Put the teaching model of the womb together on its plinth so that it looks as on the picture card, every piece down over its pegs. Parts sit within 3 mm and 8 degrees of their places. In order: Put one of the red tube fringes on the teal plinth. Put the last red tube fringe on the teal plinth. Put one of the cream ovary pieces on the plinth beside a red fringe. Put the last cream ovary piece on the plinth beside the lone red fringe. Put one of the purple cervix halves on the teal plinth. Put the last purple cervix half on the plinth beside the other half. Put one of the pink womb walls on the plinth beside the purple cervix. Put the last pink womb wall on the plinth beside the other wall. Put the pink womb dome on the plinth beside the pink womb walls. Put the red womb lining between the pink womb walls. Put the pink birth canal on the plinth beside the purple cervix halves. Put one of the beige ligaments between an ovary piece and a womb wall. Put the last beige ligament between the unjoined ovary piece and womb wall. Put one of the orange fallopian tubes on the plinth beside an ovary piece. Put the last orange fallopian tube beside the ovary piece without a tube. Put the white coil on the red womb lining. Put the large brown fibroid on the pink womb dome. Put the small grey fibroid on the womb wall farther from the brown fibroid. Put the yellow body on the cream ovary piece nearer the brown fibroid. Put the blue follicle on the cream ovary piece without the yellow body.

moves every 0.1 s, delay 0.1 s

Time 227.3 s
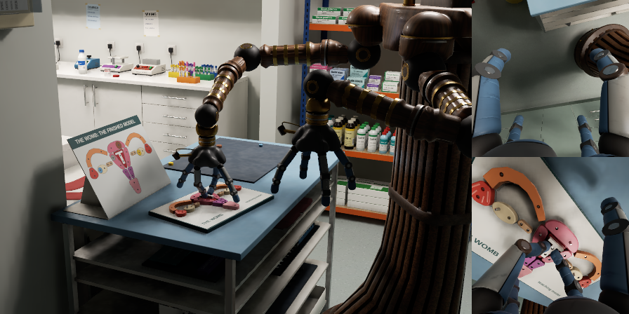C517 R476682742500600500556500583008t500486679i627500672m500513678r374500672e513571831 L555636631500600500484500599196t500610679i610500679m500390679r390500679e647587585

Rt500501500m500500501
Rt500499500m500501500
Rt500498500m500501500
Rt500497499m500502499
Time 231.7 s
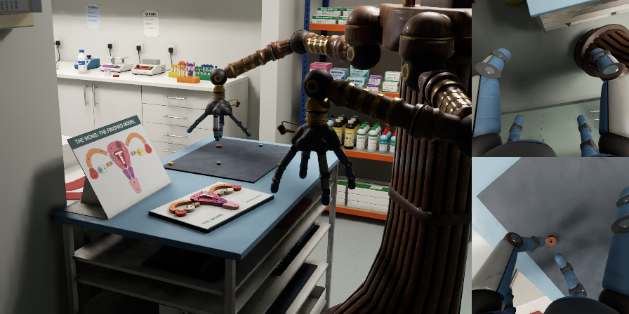C517 R480677928500600499481499402036t500472679i646500657m500528679r354500657e574564915 L555635631500600500484500599196t500610679i610500679m500390679r390500679e647587585

hold
hold
R501498498
hold
hold
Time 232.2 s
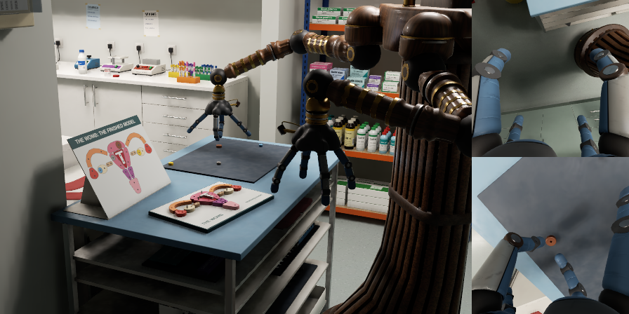C517 R480677927500600500481500402036t500472679i646500657m500528679r354500657e574564915 L555635631500600500484500599196t500610679i610500679m500390679r390500679e647587585

hold
R501505499
R501512499
R502517499
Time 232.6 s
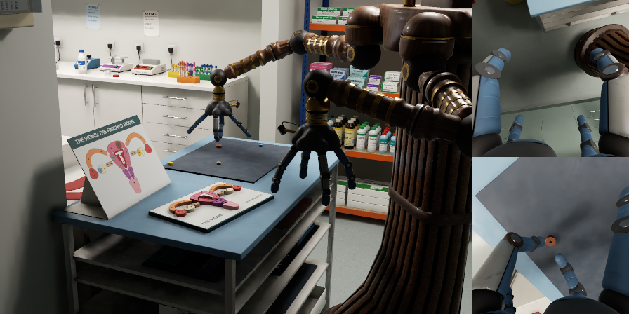C517 R480680927500600500481500402036t500472679i646500657m500528679r354500657e574566915 L555635631500600500484500599196t500610679i610500679m500390679r390500679e647587585

R502519499
R501516499
R501509500
R501504499
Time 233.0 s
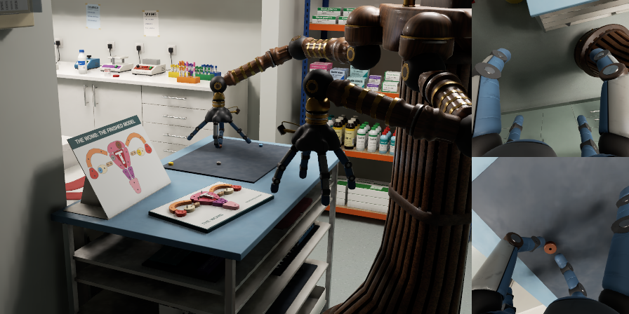C517 R480687927500600499481500402036t500472679i646500657m500528679r354500657e573571914 L555635631500600500484500599196t500610679i610500679m500390679r390500679e647587585

hold
hold
R501499500t500502500m500497500
Rt500505500m500495500
hold
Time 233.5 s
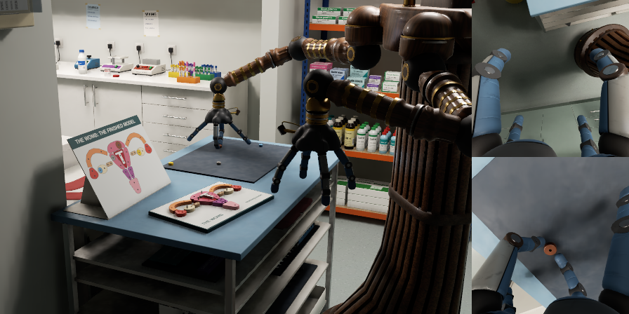C517 R480687927500600500481500402034t500473679i646500657m500527679r354500657e573571914 L555635631500600500484500599196t500610679i610500679m500390679r390500679e647587585

Rt500505500m500495500
Rt500502499i498500502m500495498r501500501
Rt500503498i494500505m500493497r507500506
Rt500504498i493500506m500493497
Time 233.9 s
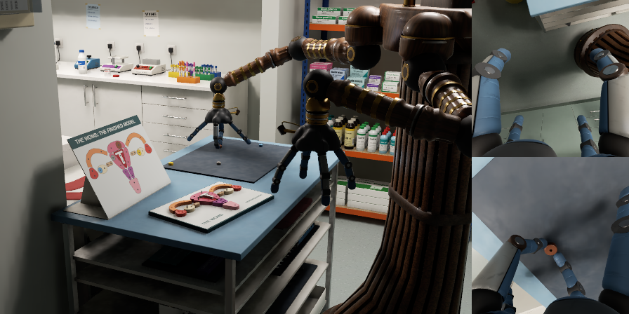C517 R480687927500600500481500402025t500477679i645500658m500522679r355500658e573571914 L555635631500600500484500599196t500610679i610500679m500390679r390500679e647587585

R501499499i493500506m500495498r508500506
Ri492500506r508500506e497498498
Ri494500504r508500506
Ri497500502r508500505
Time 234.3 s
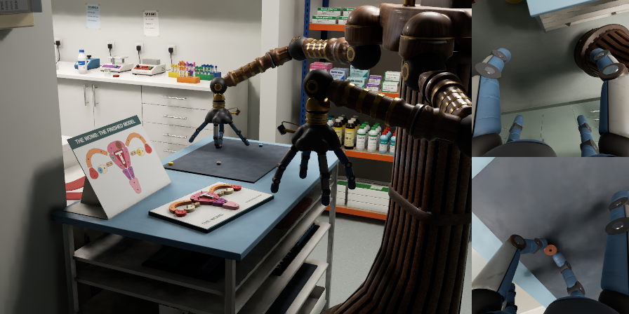C517 R480687927500600500481500402024t500478678i636500666m500521679r365500666e573571914 L555635631500600500484500599196t500610679i610500679m500390679r390500679e647587585

R501498499i496500503r506500504
R501491500i494500504m500495497r505500503
R501484499i496500503
R501477491i498500501r502500501
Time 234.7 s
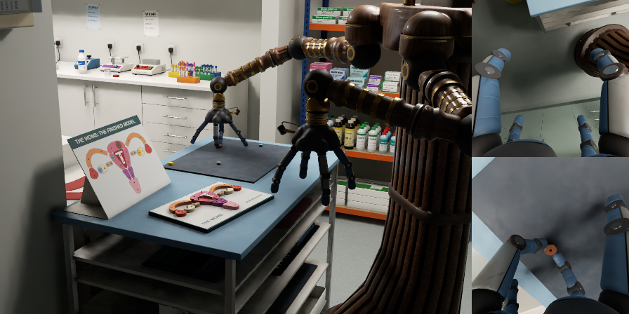C517 R480685927500600500481500402024t500478678i630500670m500521678r372500671e573569914 L555635631500600500484500599196t500610679i610500679m500390679r390500679e647587585

R501474480500501500500i499500500m500495498r502500501e501479501
R500477463e496477498
R499485447500501500500t500504498i497500501e493482496
R499493438500502500500e488485493
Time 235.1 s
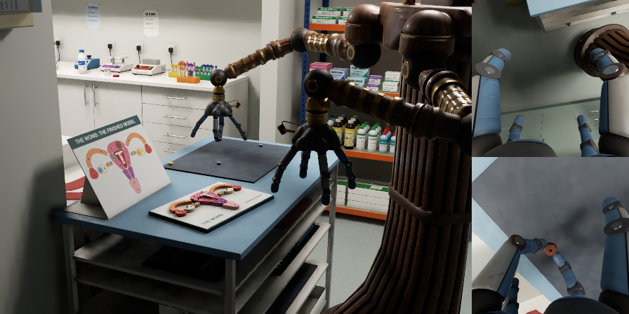C517 R479676915500600500480500402024t500478678i628500671m500522678r374500672e573559914 L556635631500600500484500599196t500610679i610500679m500390679r390500679e647587585

R499495436e484488491
R499499435499502499500e482492489
R499499436e479494487
R499499436499501500500e476497485
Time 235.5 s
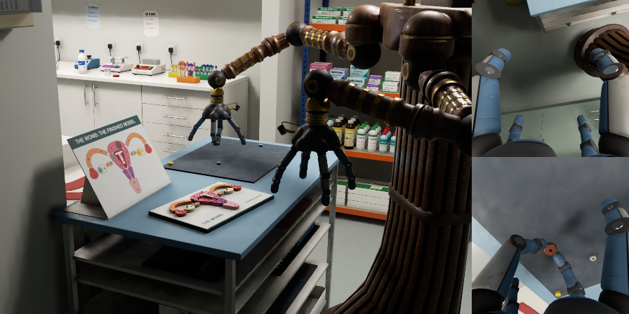C517 R478675887500600500477500403024t500478678i625500672m500522679r374500672e566554910 L555635631500600500484500599196t500610679i610500679m500390679r390500679e647587585

R499498436500502500500e476498484
R499498436e473499481
R499499436499501500500e472499479
R499500436499502500500e470500476
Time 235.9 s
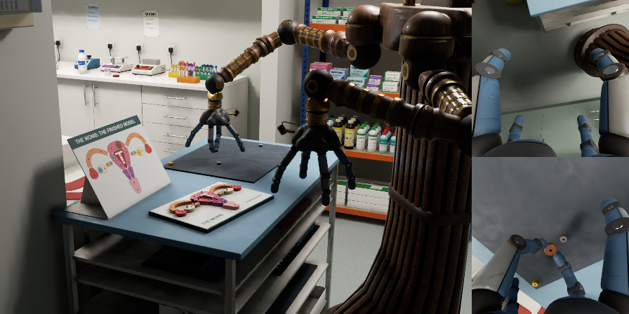C517 R477675858500600501474501403024t500478678i625500672m500522679r374500672e555552902 L555635631500600500484500599196t500610679i610500679m500390679r390500679e647587585

R499499436499502500500e469504474
R499499436499502500500e469506472
R498499437e468505468
R498499437500501500500e468506465
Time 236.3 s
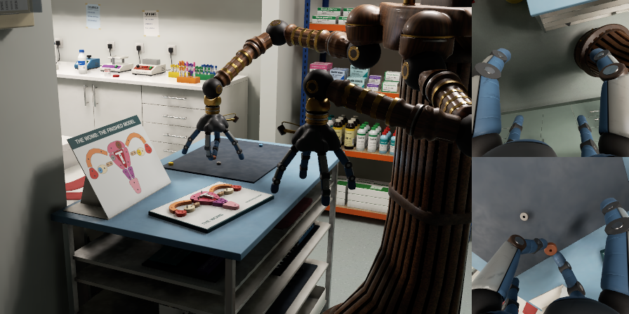C517 R476675830500600500471500404024t500478678i625500672m500522679r374500672e541553890 L555635631500600500484500599196t500610679i610500679m500390679r390500679e647587585

R498499436500501500500e469507463
R497499436499501500500e470509461
R497499437499502500500e471509458
R497500437e473509456
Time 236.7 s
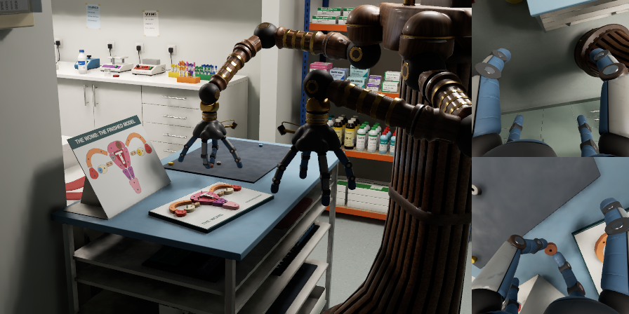C517 R474675801500600500469500405024t500478678i625500672m500522679r374500672e528555873 L555635631500600500484500599196t500610679i610500679m500390679r390500679e647587585

R496500437500501501500e474509452
R496499437500501501500e476510450
R495499438499502501500e479511450
R496501441e482512450
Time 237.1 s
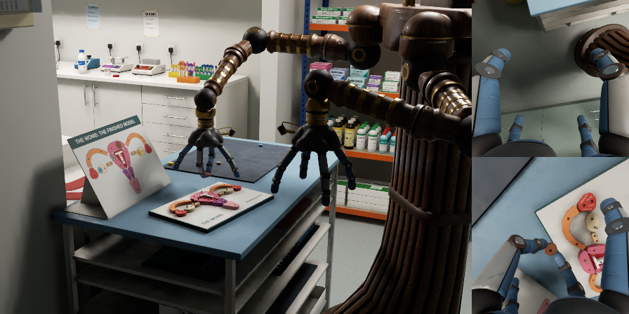C517 R472675773500600500467500406024t500478678i625500672m500522679r374500672e518559852 L555635631500600500484500599196t500610679i610500679m500390679r390500679e647587585

R497504447499501500500e485514451
R498505462
R499506478
R500504492
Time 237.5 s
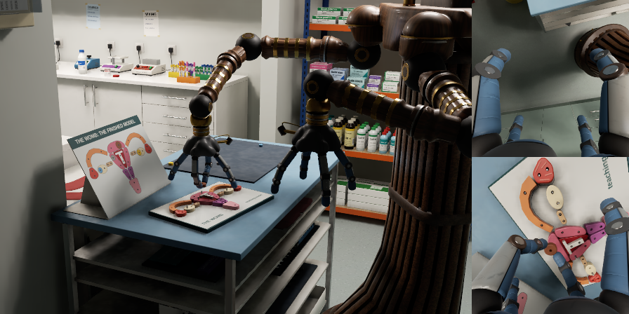C517 R470677752501600500465500406024t500478678i626500672m500522679r374500672e514564836 L555636630500600500484500599196t500610679i610500679m500390679r390500679e647587585

hold
hold
hold
hold
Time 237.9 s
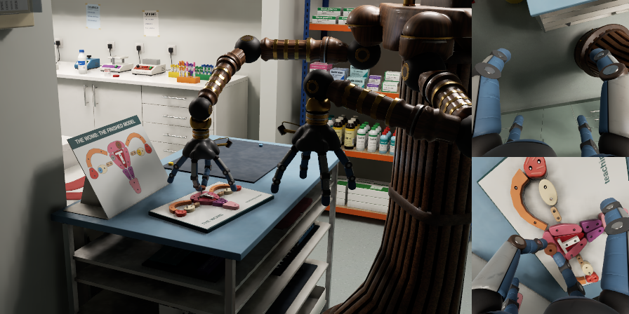C517 R470678751500600500465500406024t500478678i626500672m500522679r374500672e513564836 L556635631500600500484500599196t500610679i610500679m500390679r390500679e647587585

hold
R500499502
R501500503
hold
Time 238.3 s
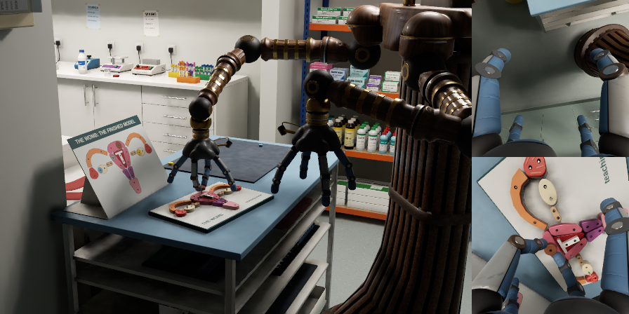C517 R470678751500600500465500406024t500478678i626500672m500522679r374500672e513564836 L556636631500600500484500599196t500610679i610500679m500390679r390500679e647587585

R501499501
hold
R501499501501501500500
hold
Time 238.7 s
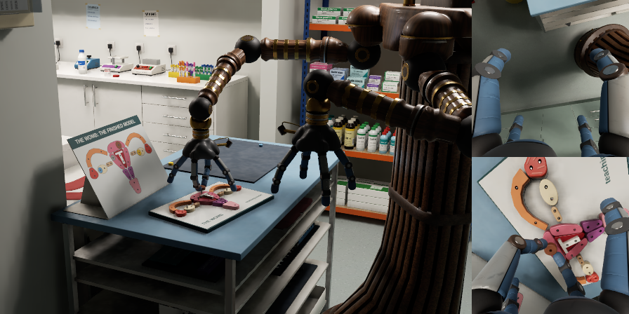C517 R470678751500600500465500406024t500478678i626500672m500522679r374500672e513564836 L555636631500600500484500599196t500610679i610500679m500390679r390500679e647587585

R501500502
R500502502
R501505502
R501507501
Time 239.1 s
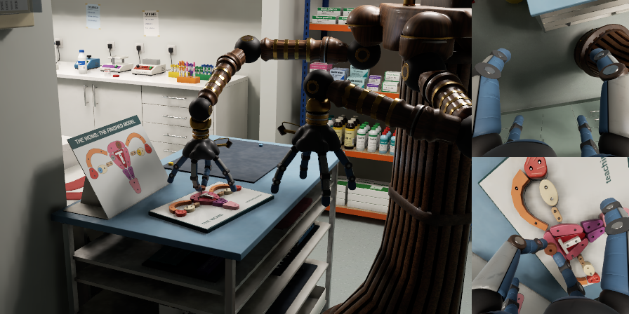C517 R470679751500600500464500407024t500478678i626500672m500522679r374500672e513565836 L556636631500600500484500599196t500610679i610500679m500390679r390500679e647587585

R501507501
R501505501
hold
hold
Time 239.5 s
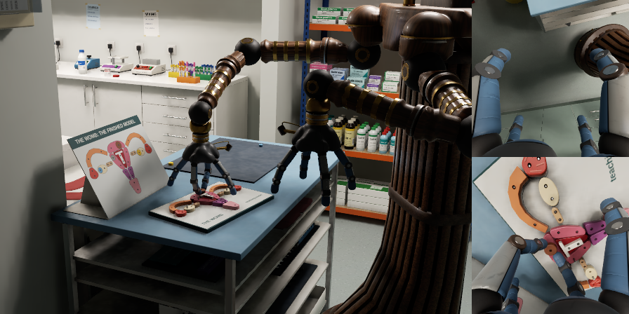C517 R470682751500600500464501407024t500478678i626500672m500522679r374500672e513567835 L555636631500600500484500599196t500610679i610500679m500390679r390500679e647587585

hold
Rt500502499m500497499
Rt500501500m500499500
Rt500499500m500501500
Rt500498500m500502500
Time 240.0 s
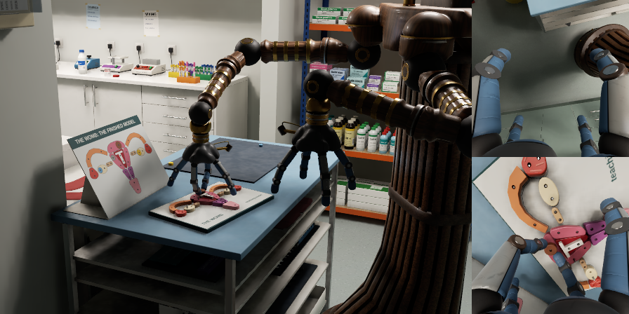C517 R470681751500600500464500407025t500478679i626500672m500522679r374500672e513567836 L555636631500600500484500599196t500610679i610500679m500390679r390500679e647587585

Rt500497500m500502500
Rt500497500m500503500
Ri508500495m500503500r492500495
Ri513500492r486500491
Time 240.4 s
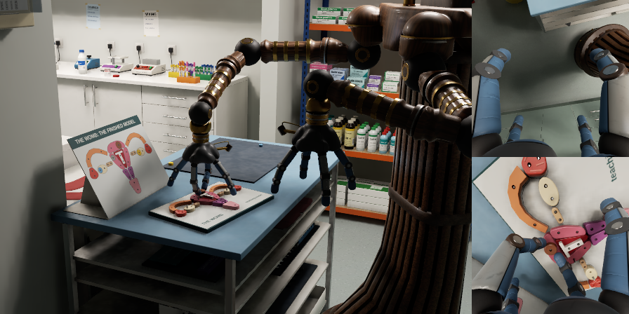C517 R470681751500600500464500407031t500474679i626500672m500525679r374500672e513566836 L555636631500600500484500599196t500610679i610500679m500390679r390500679e647587585

Rt500499500i513500491r486500490
Ri511500492m500501500r489500491
R501495501t500501500i509500493m500498499r492500493
R501488501t500505498i504500497m500492496r497500498
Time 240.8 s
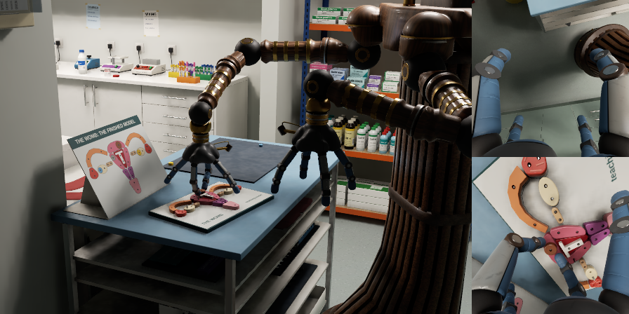C517 R470681751500600500464501407034t500473679i642500661m500527679r358500661e513566836 L555636631500600500484500599196t500610679i610500679m500390679r390500679e647587585

R502482509499501500500t500501500i503500498m500498500r497500498e501489508
R504480522499503500500t500502499i500500499m500496499r499500500e504483518
R505482539500506500500t500508497i497500503m500489495r505500504
R507488554500509500500t500499500i501500499m500499500r501500500
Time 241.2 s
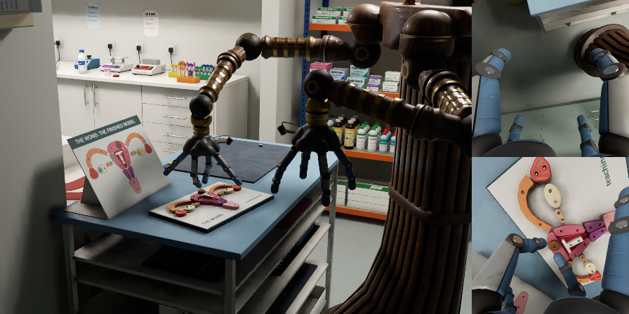C517 R471674758500600500461500408026t500477677i644500660m500522677r354500658e516559845 L556636631500600500484500599196t500610679i610500679m500390679r390500679e647587585

R506493562500510500500t500503499i501500499m500494498r501500500e517489547
R507497564500510499500t500496503i503500497m500507504r495500496e519490545
R508499564500511499500i502500498e521494544
R508500564500511499500e524494544
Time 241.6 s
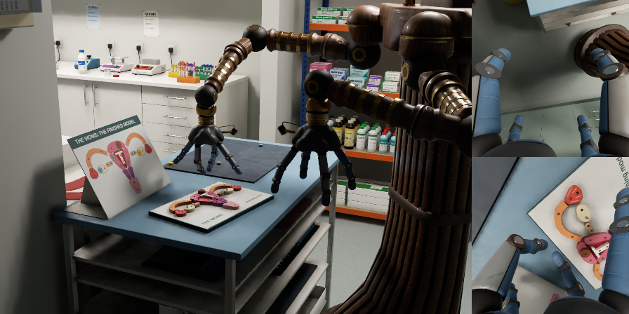C517 R473671784500600500448500415022t500478678i644500659m500519677r360500663e525554867 L555635631500600500484500599196t500610679i610500679m500390679r390500679e647587585

R508500564500510500500r496500496e526494542
R508499564500510500500e527494539
R508500565500511499500r497500497e527496535
R508500565501511499500r497500497e529496534
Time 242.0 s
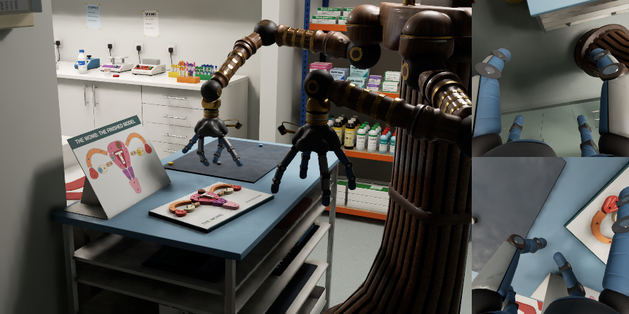C517 R477671812500600499435499424027t500476679i646500658m500523679r358500661e538550885 L556635631500600500484500599196t500610679i610500679m500390679r390500679e647587585

R507499564501511500500e530496532
R507500563500510500500e530499530
R508503561500510500500r497500497e528501526
R507507558500510500500e524503521
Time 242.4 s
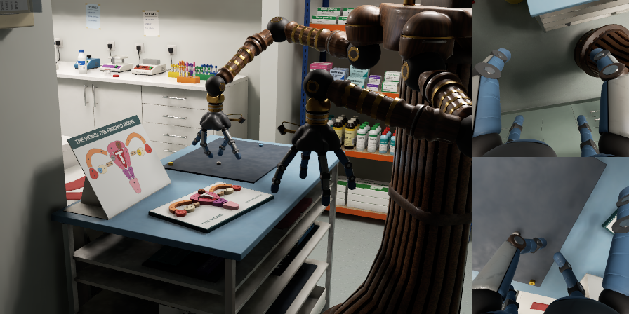C517 R480672841500600500423500436027t500476679i646500658m500523679r358500661e552549900 L555635631500600500484500599196t500610679i610500679m500390679r390500679e647587585

R506510546500508500500r497500497
R504512527501504500500r497500497
R502510512501502500500r497500497
R501504503r497500497
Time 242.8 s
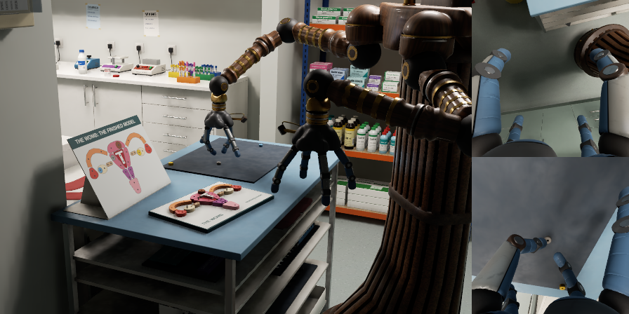C517 R482677858500600500417500444027t500476679i646500658m500523679r360500663e558552905 L556635631500600500484500599196t500610679i610500679m500390679r390500679e647587585

R501500500r494500494
hold
hold
hold
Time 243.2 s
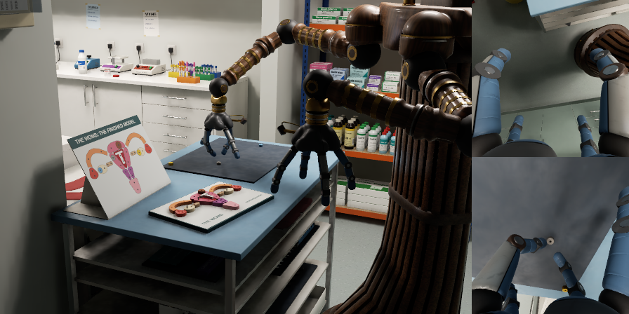C517 R482677858500600500417500444027t500476679i646500658m500523679r360500663e558552905 L555635631500600500484500599196t500610679i610500679m500390679r390500679e647587585

hold
R501500499
hold
R501499499
hold
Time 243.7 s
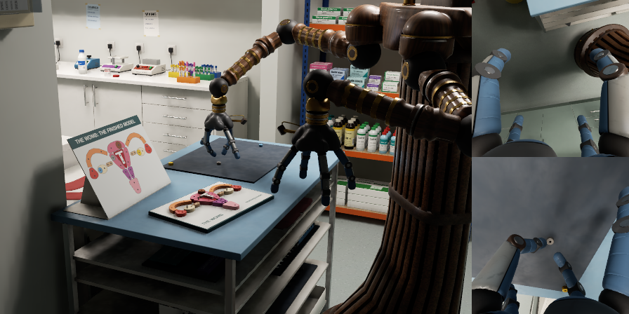C517 R482677858500600500417500444027t500476679i646500658m500523679r360500663e558552905 L555635631500600500484500599196t500610679i610500679m500390679r390500679e647587585

hold
R501505500
R501512501
R501518501
R500519501e493514496
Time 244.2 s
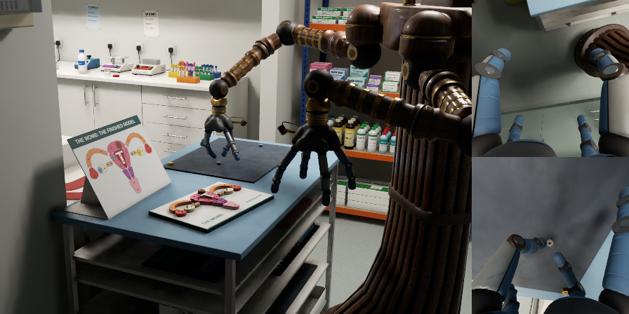C517 R482681858500600500417500444027t500476679i646500658m500523679r360500663e557556904 L555635631500600500484500599196t500610679i610500679m500390679r390500679e647587585

R501516500e494509496
R501510500
hold
R501500500
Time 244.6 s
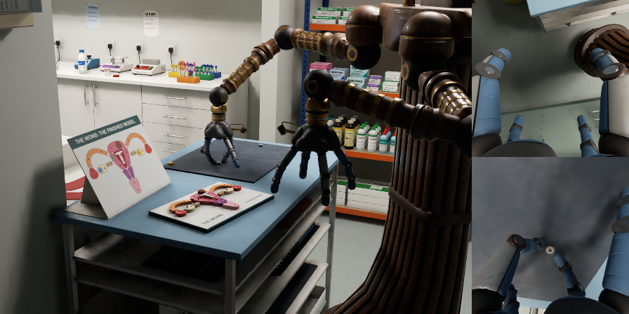C517 R482687858500600500417500444027t500476679i646500658m500523679r360500663e556559904 L555635631500600500484500599196t500610679i610500679m500390679r390500679e647587585

R501500500t500505500m500495500
hold
Rt500506500m500495500
Rt500504498i499500501m500495498r495500495
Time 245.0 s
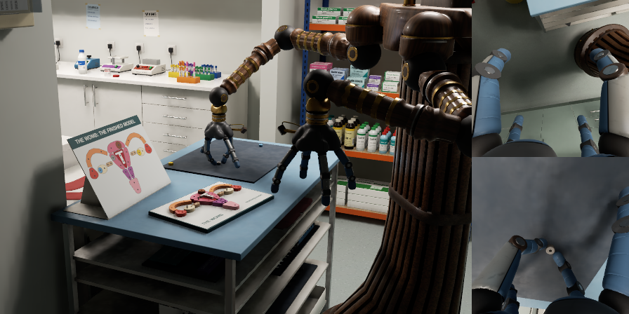C517 R482687858500600500417500444020t500480679i646500658m500519679r360500663e556559903 L556635631500600500484500599196t500610679i610500679m500390679r390500679e647587585

Rt500505497i493500506m500494497r498500498
Rm500494497r501500501
Ri492500506r502500501
Rt500504499i492500506r501500501
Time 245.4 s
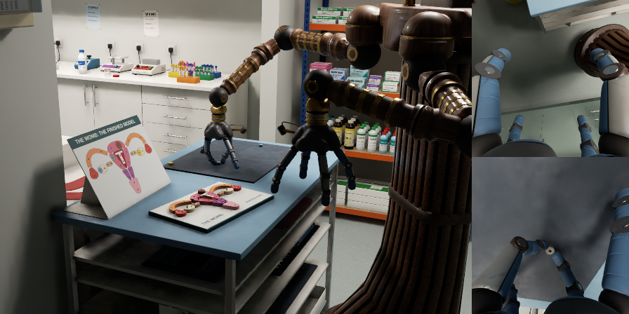C517 R482687858500600500417500444016t500482678i640500663m500518678r362500665e556559903 L555635631500600500484500599196t500610679i610500679m500390679r390500679e647587585

Ri492500506
Ri492500505r499500499
hold
R501496500m500493497
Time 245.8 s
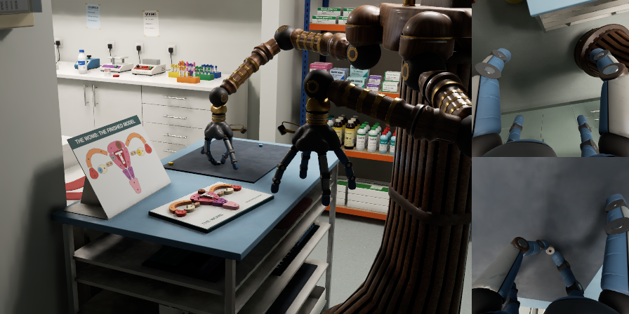C517 R482687858500600500417500444016t500482679i630500670m500518679r365500667e556559903 L555635631500600500484500599196t500610679i610500679m500390679r390500679e647587585

R501489500i498500501r503500502
R501482497t500504498i498500501r504500503
R500476491m500494497r504500503
R499476478500501500500t500503498m500495497r502500501e489485490
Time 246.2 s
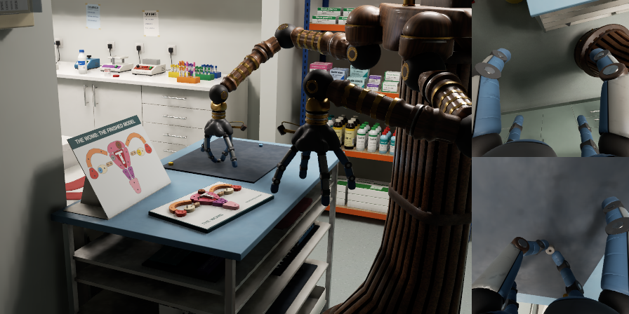C517 R482682857500600500417500444016t500482679i627500671m500518679r367500668e557555904 L555635631500600500484500599196t500610679i610500679m500390679r390500679e647587585

R496481460i502500499m500495498r499500499e479489482
R495488447500502500500i503500499m500496498r499500499e472497476
R495494442t500504498i502500499m500494497r501500501e469501472
R495496440500502500500i499500501r503500502e468502469
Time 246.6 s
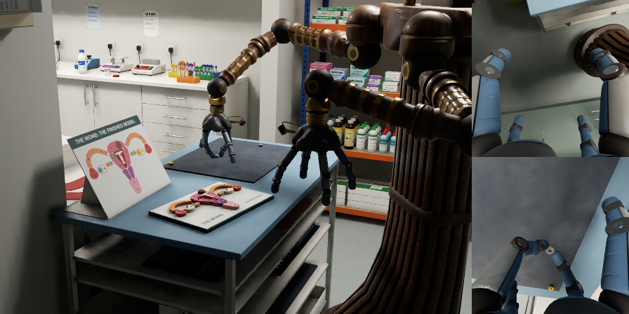C517 R480675838500600500415500447016t500482679i629500670m500518679r368500668e547551895 L555635631500600500484500599196t500610679i610500679m500390679r390500679e647587585

R495498440500502500500i497500501e468506467
R495499440500502500500i497500501r501500500e468508464
R495499440499502500500i498500501r501500501e470508463
R495499440499502500500r503500501e470508459
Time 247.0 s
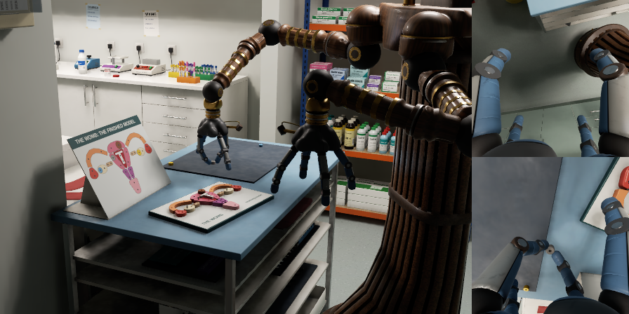C517 R477674811500600500414500449016t500482679i626500671m500517679r371500670e533553880 L555635631500600500484500599196t500610679i610500679m500390679r390500679e647587585

R494499441499502500500e472510458
R494499440500502501500e474510456
R495499440500503501500e476510454
R495499440r501500501e479510454
